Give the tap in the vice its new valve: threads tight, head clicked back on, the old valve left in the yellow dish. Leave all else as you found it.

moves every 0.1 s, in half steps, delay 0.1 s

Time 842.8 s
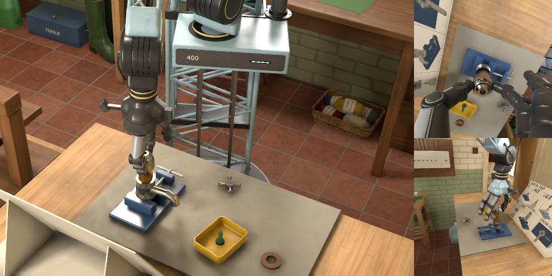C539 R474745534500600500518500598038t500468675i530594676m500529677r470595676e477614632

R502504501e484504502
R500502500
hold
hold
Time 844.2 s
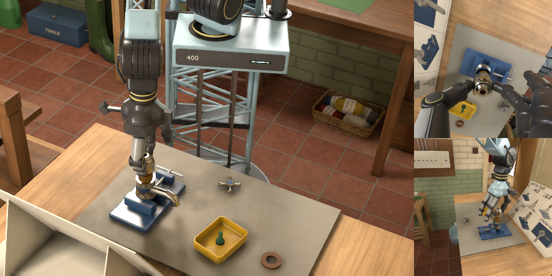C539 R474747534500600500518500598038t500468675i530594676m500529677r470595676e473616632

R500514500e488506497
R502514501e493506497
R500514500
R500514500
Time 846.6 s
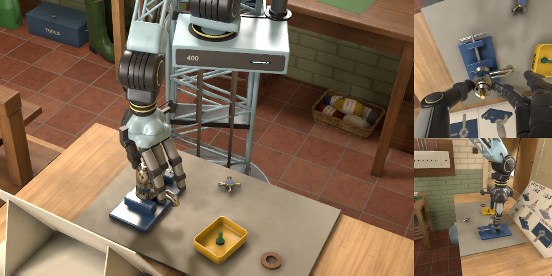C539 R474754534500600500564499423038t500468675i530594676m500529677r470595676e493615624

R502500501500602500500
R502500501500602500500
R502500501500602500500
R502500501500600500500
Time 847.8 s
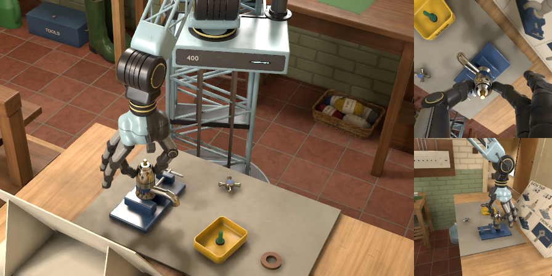C539 R474754534500600500401500487038t500468675i530594676m500529677r470595676e515617618

R503500499500602500500t500519494m500470489
R503500499500600500500
R503500499500600500500t500518494
R501500498501602498500m500471489
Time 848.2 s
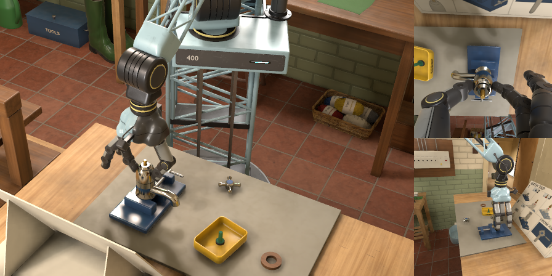C539 R474754534500600500417500555038t500468675i530594676m500529677r470595676e524619615

R501500498501602498500
R501502498500602500500
R501500498500600500500
R501500498500600500500
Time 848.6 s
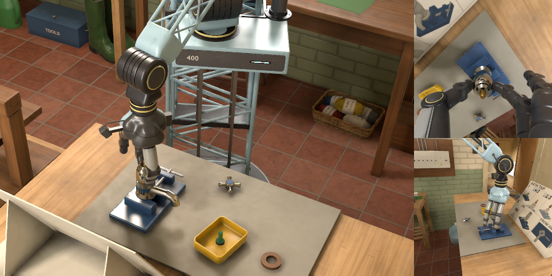C539 R474754534500600500473500596038t500468675i530594676m500529677r470595676e532623612

R501502498500594500500e554532478
R501502498500580500500
R501500498500554500500
R500500500500526500500
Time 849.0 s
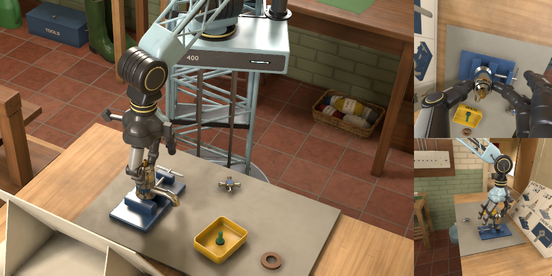C539 R474754534500600500537500593038t500468675i530594676m500529677r470595676e542629608

hold
hold
Rt500514496m500477493
R501502498500498500500t500505499m500492498
Rt500499500m500500501
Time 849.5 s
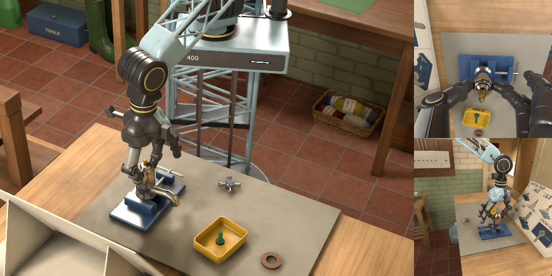C539 R474754534500600500548500588038t500468675i530594676m500529677r470595676e543630608

Rm500501500
Rt500499500
R500502500500494500500t500499500m500500499
R499500502500474500500t500497500m500502499
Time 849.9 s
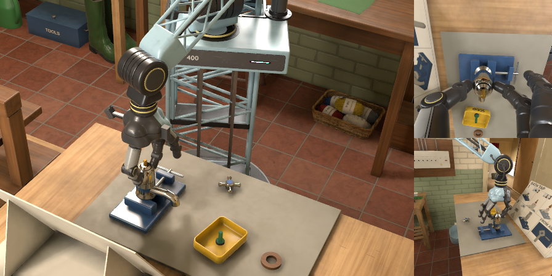C539 R474754534500600500547500588042t500466675i530594676m500532678r470595676e543630608

R499500502500452500500t500492500i500510495m500507500r500510495
R499498502498426499500t500490500i500519489m500509500r500519489
R500498500498408499500t500494500i500520489m500506500r500520489
R500498500500400500500i500519487m500502500r500519487e462476516
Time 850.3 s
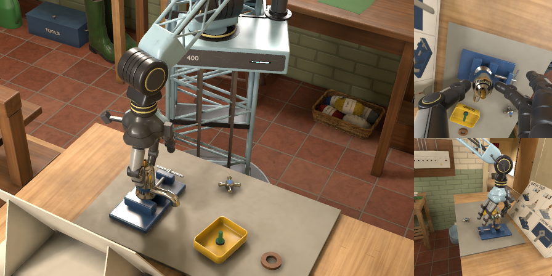C539 R474755534500600500518500598053t500461675i530603672m500537678r470603672e539627609

R500500500499398502500i500512491r500512491
R501500498500398500500i500508493r500508493
R499500502500398500500i500505496r500505496
R498500499500400500500
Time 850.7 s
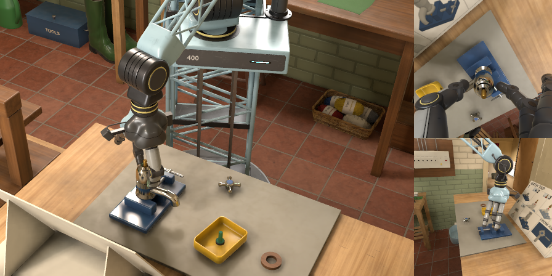C539 R475755534500600500450500586058t500458675i530622659m500539678r470622659e531622612

R502500501500400500500r500501499
R500498500500400500500
R499498502498398499500
R500500500498398499500r500504497
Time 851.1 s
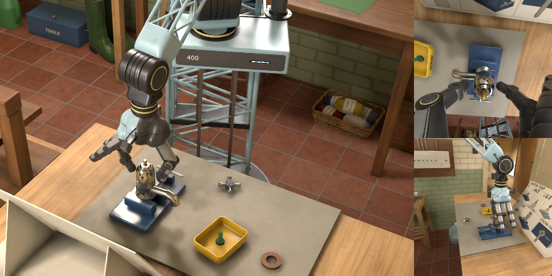C539 R474754534499600500406499533058t500458675i530625657m500539678r470623659e522619615

R500500500500400500500
R500498500500400500500r500503497
R500500500500400500500
R499498502500398500500
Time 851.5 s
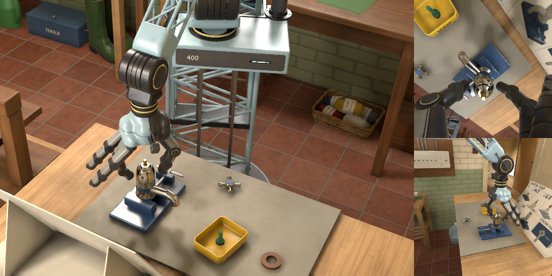C539 R474755534500600500407500463058t500458675i530624657m500539678r470625657e514616618

R500500500500398500500
R500500500500400500500
R500500500500400500500
R500500500500400500500
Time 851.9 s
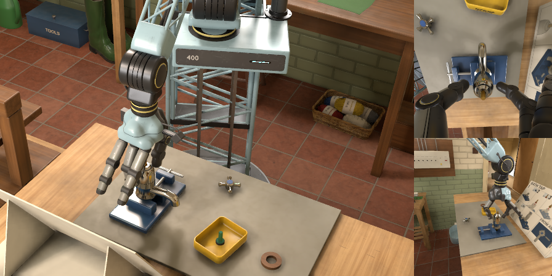C539 R474754534500600500454500411058t500458675i530624657m500539678r470625657e506615620

R500498500500398500500
R499500502500398500500
R500500500500398500500
R500500500502400501500e473502507
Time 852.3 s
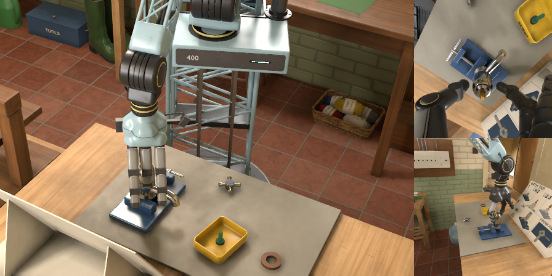C539 R474754534500600500524500403058t500458675i530624657m500539678r470625657e499614623

R500498500502400501500
R500500500500400500500
R500498500500400500500
R499500502500398500500
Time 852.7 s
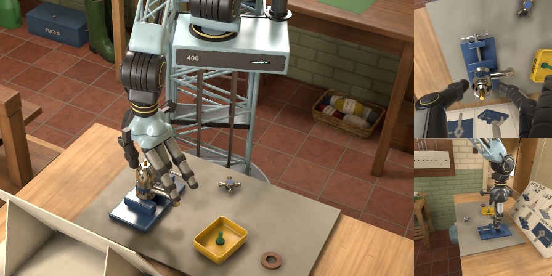C539 R474754534500600500581500442058t500458675i530624657m500539678r470625657e493615624

R500500500500398500500
R500500500501398498500
R498500499500400500500
R500500500500400500500
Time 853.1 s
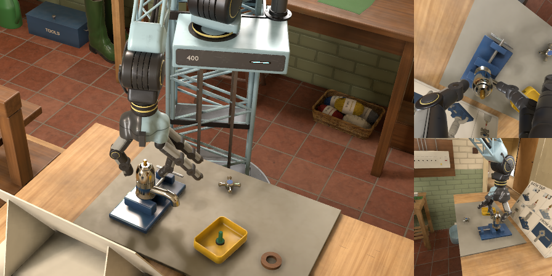C539 R474754534500600500600500509058t500458675i530624657m500539678r470625657e485615626

R502500501500400500500
R500500500500398500500
R500500500500398500500
R500500500500406500500
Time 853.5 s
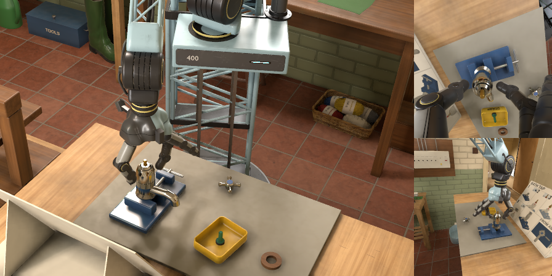C539 R474754534500600500569500572058t500458675i530624657m500539678r470625657e477617628

R500500500500422500500
R500500500500446500500
R500498500500474500500
hold
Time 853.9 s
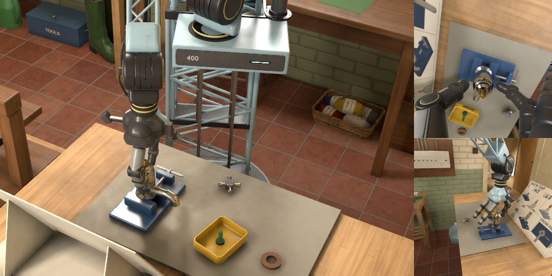C539 R474754534500600500518500598058t500458675i530624657m500539678r470625657e470619629

hold
hold
Rt500503501m500497501
R499502502500502500500t500506501m500494501
Rt500510500m500491500
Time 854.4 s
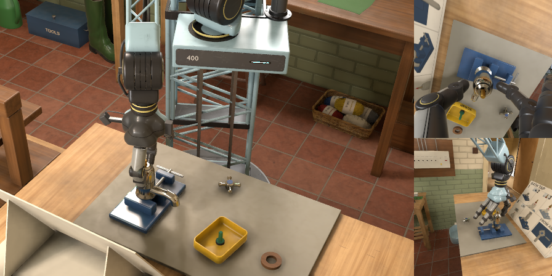C539 R474754534500600500518500598058t500458675i530624657m500539678r470625657e471619629

R500500500500502500500t500505500m500495500
Rt500505500m500494500
Rt500506499m500491498r500499501
Rt500518494i500497503m500472490r500494505
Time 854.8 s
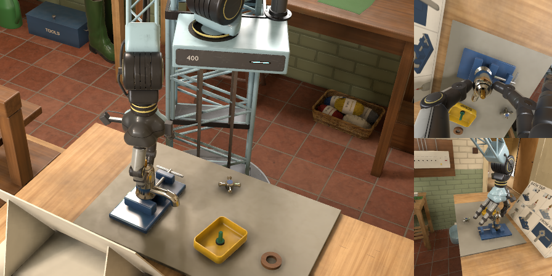C539 R474754534500600500519500598043t500466676i530624657m500532678r470625657e471619629

R500500500500504500500t500529489i500493506m500457480r500493506
R500500500500526500500t500527490i500491508m500459482r500492506
R502500501500552500500i500490508m500461484r500492506
R502500501500578500500t500524492i500492506m500464485r500492506
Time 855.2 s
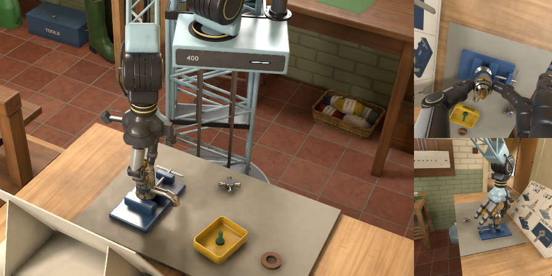C539 R474754534500600500530500595038t500468675i530617664m500529677r470617663e471619629

R500500500500594500500t500522493i500494505m500467487r500492505
R500500500500602500500t500521494i500496503m500468488r500492505
R500500500500604500500i500497502m500469488r500492505e546490490
R500500500500602500500t500520494r500492505
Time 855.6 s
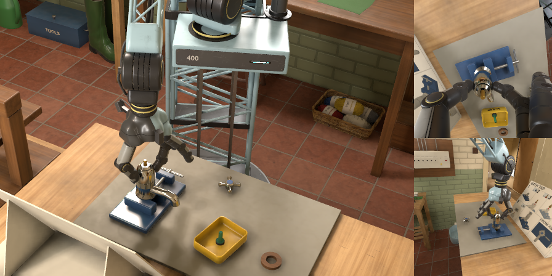C539 R474754534500600500587500550038t500468675i530609670m500530678r470607670e480616627

R502500501500600500500m500470489r500492505
R502500501500600500500t500519494r500492504
R500500500500600500500m500471489
R500500500500598500500i500499500m500471490r500496502
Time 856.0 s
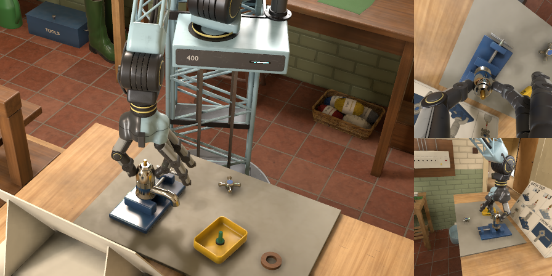C539 R474754534500600500600500491039t500468675i530608670m500529678r470598675e486615626

R502500501500598500500
R502500501500598500500i500498501r500498501
R502500501500598500500i500495503m500472490
R502500501500598500500
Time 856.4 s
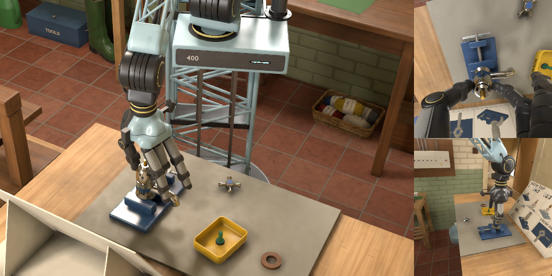C539 R474755534500600500571500429039t500468675i530606671m500530678r470595676e493615624

R502500501500600500500
R502500501500600500500
R502500501500598500500t500518495i500498501
R502500501500598500500
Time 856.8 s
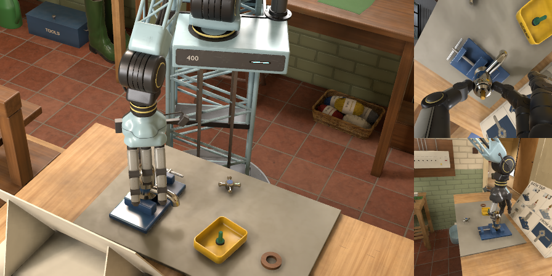C539 R474755534500600500509500400039t500468675i530602674m500530678r470595676e500615622

R502500501500598500500m500473491
R502502501500600500500i500499500
R502502501500600500500
R502502501500602500500t500517495i500498500m500473491
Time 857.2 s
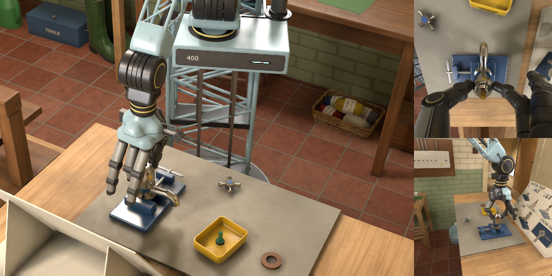C539 R474755534500600500443500418039t500468675i530600674m500530678r470595676e507615620

R502502501500602500500t500516495i500497501m500474491
R500502500500604500500i500496502e544510485
R501502498500604500500
R503502499500602500500
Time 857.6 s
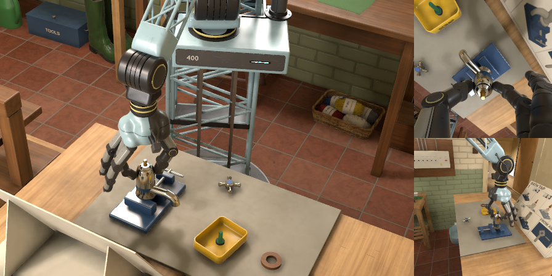C539 R474755534500600500403500476039t500468675i530597676m500530678r470595676e514617618

R502502501500602500500
R500502500501602498500
R501502498501604498500
R501502498500604500500
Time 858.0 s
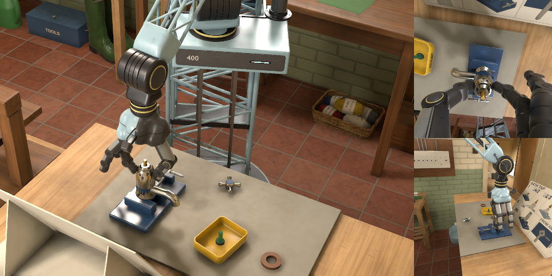C539 R474755534500600500411500546039t500468675i530595676m500530678r470595676e523619615

R500502500500604500500
R500502500500600500500
R500502500500598500500
R500502500500592500500
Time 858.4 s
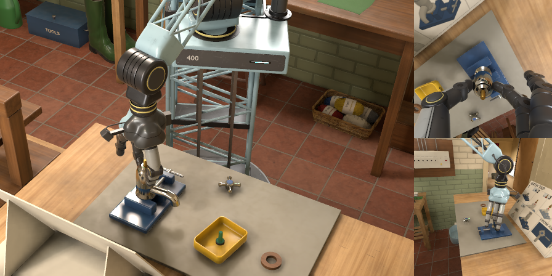C539 R474755534500600500463500593039t500468675i530595676m500530678r470595676e531623612

R500502500500582500500
R500502500500572500500e538524484
R498502499500566500500t500517495i500499500m500472490
R493502501500560500500
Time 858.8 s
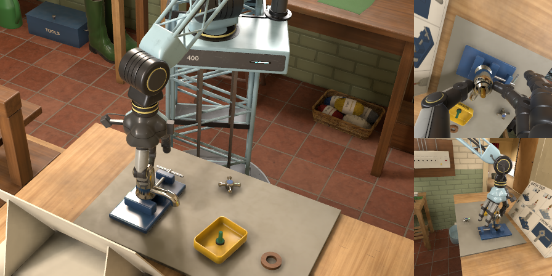C539 R475755534500600500517500598038t500468675i530595676m500530678r470595676e539627610

R497502501500550500500
R500502500500536500500
hold
R497502501500508500500
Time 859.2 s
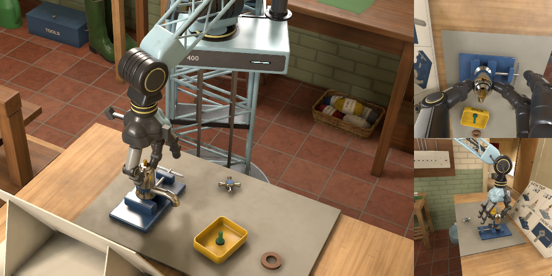C539 R475755534500600500546500589039t500468675i530594676m500530678r470595676e543630608

R497502501t500518494m500472490
hold
R497502501500504500500
R497502501500522500500
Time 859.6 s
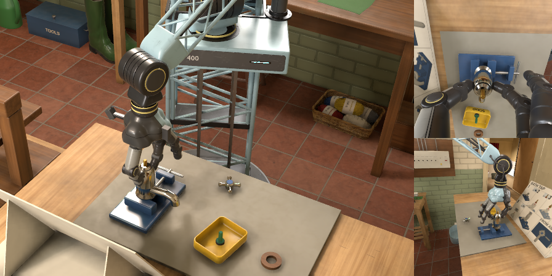C539 R475755534500600500548500588039t500468675i530594676m500530678r470595676e544630607

R497502503500540500500e531524485
R497502503500542500500e542534480
R493502506502534501500e545540479
R495502506502528501500e548550476
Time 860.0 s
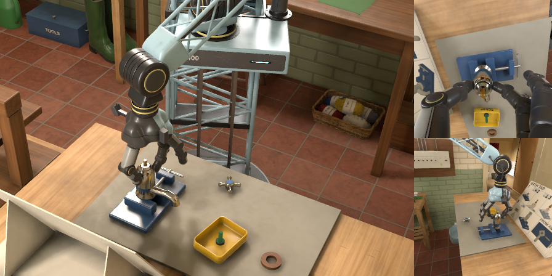C539 R475755533500600500566500575038t500468675i530594676m500529678r470595676e549634605

R496502505500526500500e566574466
R497502503500524500500e573590461
R497502501500520500500e568596461
R497502503500518500500e561602462
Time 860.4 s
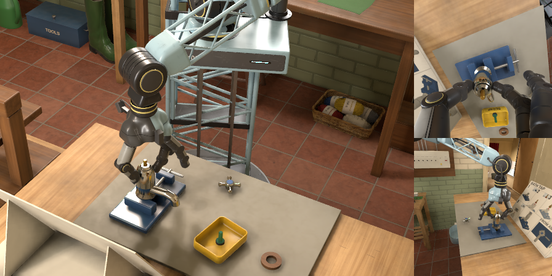C539 R474755534500600500578500563038t500468675i530594676m500529678r470595676e560647599

R499502502500518500500t500519494m500471489e554606463
R500502500e536578474
Re517538488
Rt500520494m500469489
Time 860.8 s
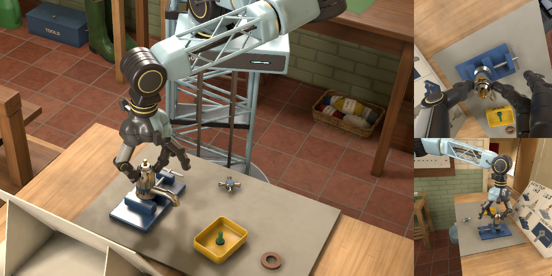C539 R474755534500600500582500557039t500468675i530594676m500530678r470595676e571666593

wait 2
R500502500500502500500t500512497m500482495
Rt500501500m500498500
Rt500499500m500501500
hold
R499502502500500500500t500499500
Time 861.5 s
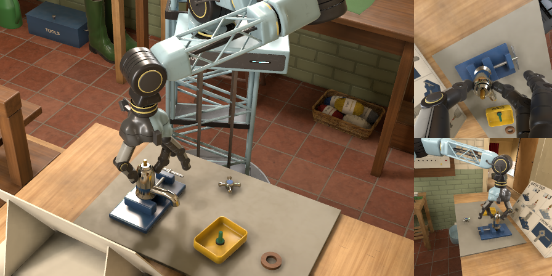C539 R474755534500600500582500557042t500466676i530594676m500531678r470595676e571666593

R499498502500498500500m500500499
R499482502500490500500t500496500m500504500
R498460499500478500500t500493500i500515492m500508500r500515492
R500434500500452500500t500493500i500520489m500507500r500517491
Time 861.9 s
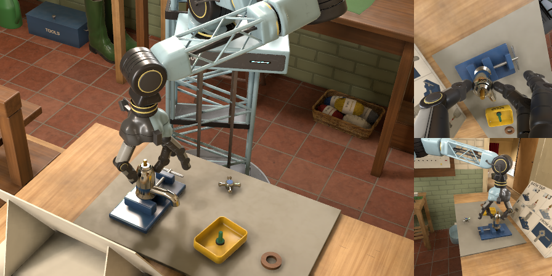C539 R474754534500600500581500559045t500464676i530594676m500532678r470595676e571665593

R501418503498428499500t500497500i500522486m500504500r500517490e482432534
R510416507496416498500i500517488r500515489e486422546
R522428510495416498500i500511491r500513490e491420553
R542458515492416499500i500507494r500510492e502424563
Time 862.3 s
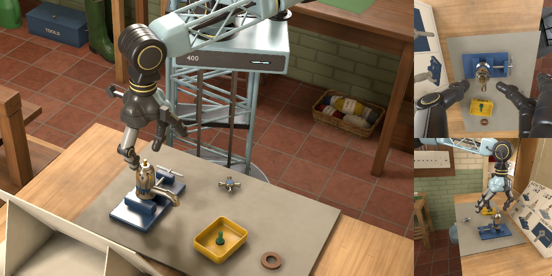C539 R475739534501600499549501587056t500459676i530617663m500539678r470614666e568653599

R556486521490416498500r500506495e510432566
R567514526489412500500i500502498
R567526526488408501500
R565534527488408503500e497440565
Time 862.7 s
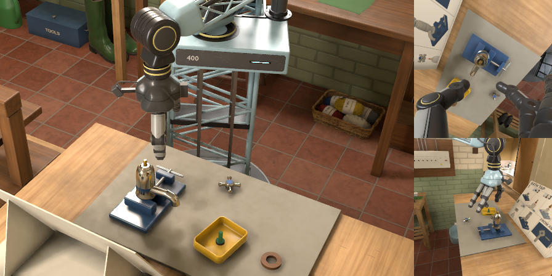C539 R487736539505600493483508598056t500459676i530624657m500539678r470624658e569635616

R563532526486410502500i500501500e491444559
R564532524485410504500e484446559
R562532524484410506500e476446557
R562534524481410507500e471448555
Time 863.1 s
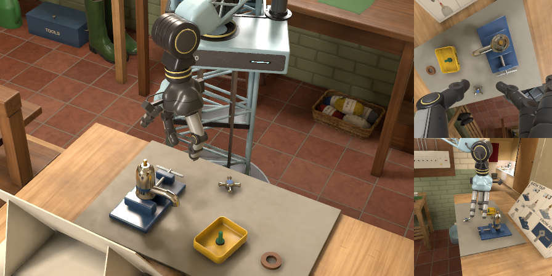C539 R498742543509599488433515573056t500459676i530626656m500539678r470624657e567626625

R561534525481410509500e467450553
R563534526481412509500e462454549
R563534526480414511500e460458544
R557538524480420511500e461466533
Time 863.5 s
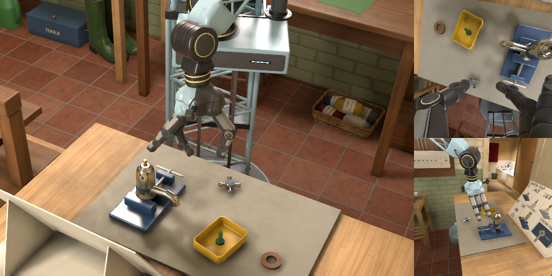C539 R511749548513597482403516517056t500459676i530625657m500539678r470624657e561617635

R552542521482426511500
R545546518482432511500
R535550514482438510500
R524552511482444510500e472500480
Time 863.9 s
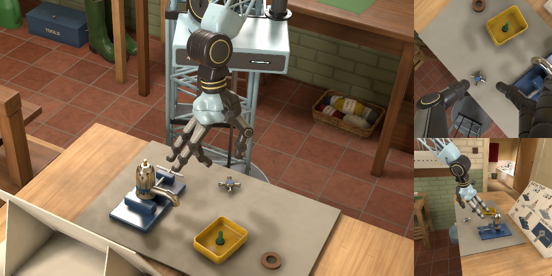C539 R522757552517596477407507463056t500459676i530625657m500539678r470624657e553611640

R516556507484450510500
R511550505488464508500
R505542504493480501500
R499528502
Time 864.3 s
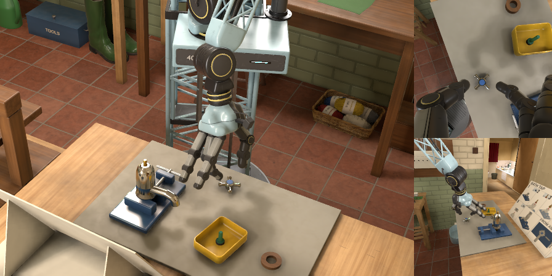C539 R526768554519594473426496433056t500459676i530625657m500539678r470624657e549612635

R500518500
R500510500
R500508500
hold
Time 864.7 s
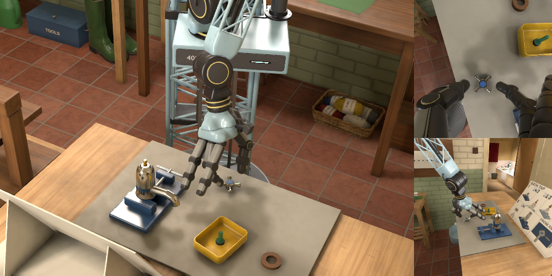C539 R526772554521594472428496431056t500459676i530625657m500539678r470624657e548614631

hold
hold
R497512501t500502500m500498500
R497526501t500506500m500494500
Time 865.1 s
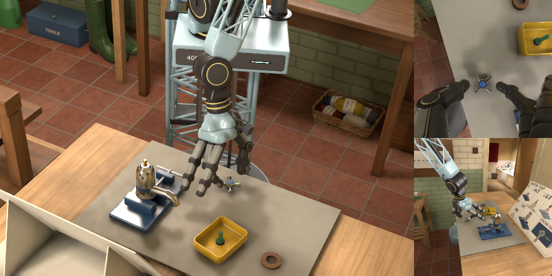C539 R526773554521594472428496431056t500459676i530625657m500539678r470624657e548614630

R497530501t500509500m500491500
R498522499t500511500m500489500
R499512502t500512500m500489500
Rt500512500m500489500
